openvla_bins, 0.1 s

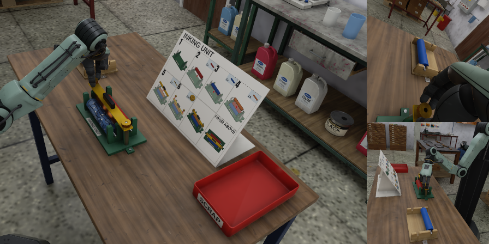R -315 -154 1122, -13 75 65, -9 -66 74, 26, tips 21 32 148, 31 78 150, 8 77 150, -14 51 67. Camera 776, 12 -75 -66

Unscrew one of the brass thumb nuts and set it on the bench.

128 128 128 124 151 147 71 128 128 128 128 128 128 128 128 128 128 128 128
